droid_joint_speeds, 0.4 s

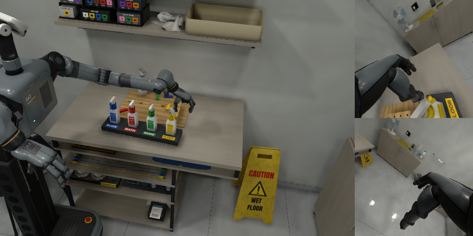R joints -32 78 67 135 92 -89 28, 390 -410 1328, 0 0 -100, 100 0 0, 96, tips 17 -13 122, 29 106 123, 6 107 125, -18 107 121. L joints 35 46 -23 79 34 -66 34, 703 391 1052, 0 1 -100, -97 -23 0, 61, tips 17 -8 124, 27 -86 125, 6 -86 125, -13 -40 66. Torso joints 798. Base. Camera 859 -987 2051, -11 79 -61, 99 16 4

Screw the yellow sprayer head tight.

[0.00, 0.00, 0.01, -0.01, 0.01, -0.01, 0.00, 0.00, 0.000, 0.000, 0.000, 0.000, 0.000, 0.000, 0.000, 0.000, 0.000, 0.000, 0.000, 0.000, -0.45, 0.22, 0.19, 0.66, -0.10, -0.23, 0.37, 0.36, 0.000, 0.000, 0.000, 0.000, 0.000, 0.000, 0.000, 0.000, 0.000, 0.000, 0.000, 0.000, -0.004, 0.000, 0.000, -0.002]
